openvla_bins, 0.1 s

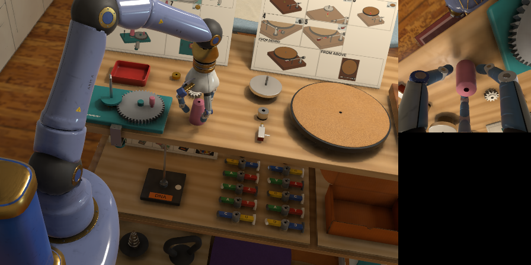R -1 -64 1403, -9 72 69, -38 -66 65, 51, tips 0 -33 147, 29 17 147, -29 17 147. Base. Camera 966, 8 -72 -69

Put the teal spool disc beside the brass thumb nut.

129 118 119 128 128 128 128 128 126 128 130 129 128 126 129 128 128 128 128
